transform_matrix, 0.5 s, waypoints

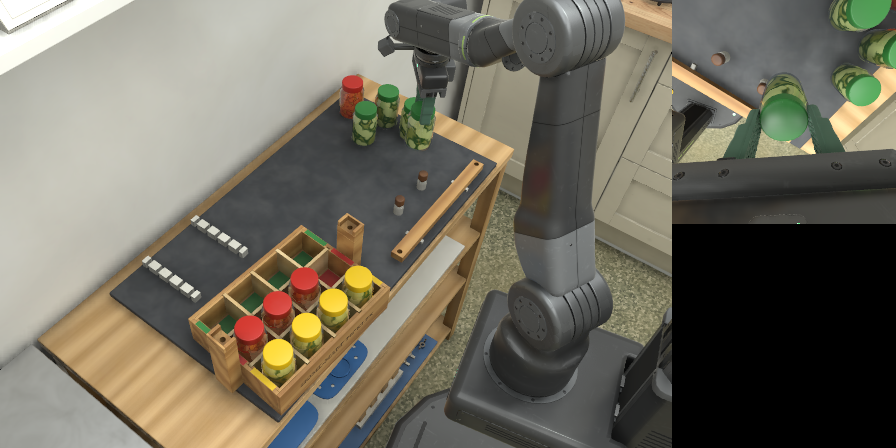R 408 -334 195, 0 -1 -100, 48 -88 1, 47. Base. Camera 158 679 1056, 25 -59 -77, -91 -42 3
matrix: 0.876 0.482 0.001 0.408 0.482 -0.876 -0.005 -0.334 -0.001 0.005 -1.000 0.195; gripper: 0.047
base: 0.000 0.000 0.000

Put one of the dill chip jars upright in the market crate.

matrix: 0.876 0.482 0.002 0.464 0.482 -0.876 -0.001 -0.142 0.001 0.002 -1.000 0.204; gripper: 0.037
